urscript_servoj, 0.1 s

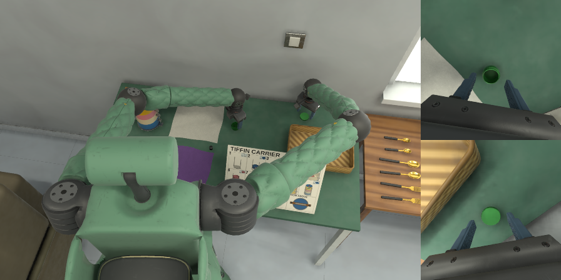R joints 78 54 -117 66 -81 54 -129, 821 -633 40, 0 0 -100, 65 76 0, 68. L joints 73 -5 -109 63 81 -67 18, 762 -269 51, 0 1 -100, -82 -57 -1, 62. Torso joints 886. Base. Camera -306 -233 1672, 51 5 -86, 2 -100 -5
servoj([1.3624, 0.9450, -2.0381, 1.1445, -1.4164, 0.9341, -2.2570]) # right
rq_move(98) # right
servoj([1.2754, -0.0855, -1.9040, 1.1047, 1.4164, -1.1672, 0.3123]) # left
rq_move(111) # left
set_torso([0.886])
set_base([0.000, 0.000, 0.0000])

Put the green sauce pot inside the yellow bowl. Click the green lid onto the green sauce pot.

servoj([1.3329, 0.9277, -2.0308, 1.1132, -1.4094, 0.9156, -2.2699]) # right
servoj([1.2481, -0.0947, -1.9085, 1.0725, 1.4012, -1.1508, 0.2994]) # left
